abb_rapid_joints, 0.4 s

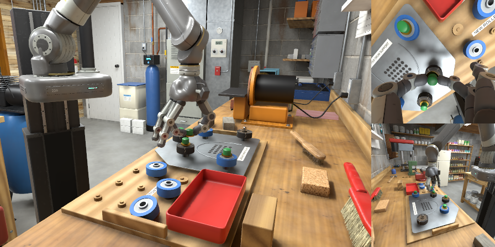R joints -47 36 -24 107 9 48 104, 525 250 1001, 0 1 -100, -27 -96 -1, 19, tips 0 -24 159, 30 96 176, 0 19 160, -30 95 176. Torso joints 871. Camera 1115 -222 1234, -76 59 -26, 61 79 1
MoveAbsJ [-47.2,36.0,-23.9,107.0,9.2,48.0,103.7], vmax, fine, tool0;
g_MoveTo 19.5;
Set_thumb [0.0,-24.3,158.6];
Set_index [30.3,95.8,176.2];
Set_middle [0.0,18.5,160.3];
Set_ring [-30.3,94.9,176.0];
Set_torso [871.4];

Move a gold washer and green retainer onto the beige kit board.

MoveAbsJ [-39.4,34.3,-26.2,113.7,12.9,43.3,100.4], vmax, fine, tool0;
g_MoveTo 5.0;
Set_thumb [0.0,-13.5,153.1];
Set_index [30.3,95.7,176.3];
Set_middle [0.0,3.1,151.5];
